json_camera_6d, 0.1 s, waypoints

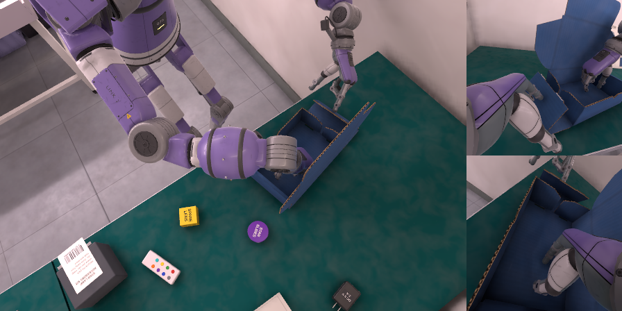R 150 47 838, -15 53 84, 83 -40 40, 22, tips 15 21 125, 15 72 125, 6 43 74, -10 40 66. L 272 -175 879, -46 68 57, -58 -72 38, 58, tips 15 3 125, 15 -97 126, 6 -44 70, -10 -41 62. Base. Camera 830, -10 -38 -92
{"right": {"position": [0.150, 0.047, 0.838], "rotation": [-0.541, -0.753, 0.375, 0.827, -0.396, 0.399], "gripper": 0.022, "thumb": [0.015, 0.021, 0.125], "index": [0.015, 0.072, 0.125], "middle": [0.006, 0.043, 0.074], "ring": [-0.010, 0.040, 0.066]}, "left": {"position": [0.272, -0.175, 0.879], "rotation": [-0.668, 0.154, -0.728, -0.582, -0.718, 0.382], "gripper": 0.058, "thumb": [0.015, 0.003, 0.125], "index": [0.015, -0.097, 0.126], "middle": [0.006, -0.044, 0.070], "ring": [-0.010, -0.041, 0.062]}, "base": [0.000, 0.000, 0.000]}

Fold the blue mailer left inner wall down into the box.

{"right": {"position": [0.151, 0.050, 0.847], "rotation": [-0.541, -0.754, 0.372, 0.824, -0.389, 0.411], "gripper": 0.036, "thumb": [0.015, 0.021, 0.125], "index": [0.012, 0.100, 0.123], "middle": [0.006, 0.043, 0.074], "ring": [-0.010, 0.040, 0.066]}, "left": {"position": [0.276, -0.161, 0.883], "rotation": [-0.667, 0.153, -0.729, -0.576, -0.727, 0.374], "gripper": 0.058, "thumb": [0.015, 0.003, 0.125], "index": [0.015, -0.095, 0.127], "middle": [0.006, -0.044, 0.071], "ring": [-0.010, -0.040, 0.063]}, "base": [0.000, 0.000, 0.000]}
